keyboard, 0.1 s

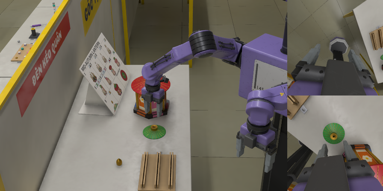R -9 1127 1621, -2 100 -3, -85 0 53, 54. L 305 912 1026, 0 100 0, -69 0 73, 94. Base. Camera 1239, -3 54 84, 100 5 0

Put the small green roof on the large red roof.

R> f7 s1
